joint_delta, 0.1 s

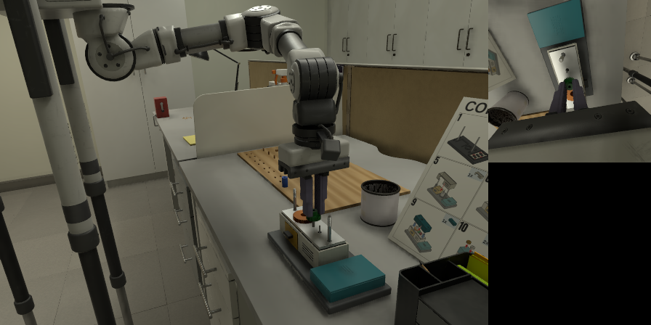R joints 4 98 105 103 85 74 -15, 538 -404 102, 0 0 -100, -100 0 0, 13. Torso joints 650. Base. Camera 263 -887 382, 28 90 -32, 94 -32 -7

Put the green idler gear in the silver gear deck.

R501497503499503497499497 B500500500
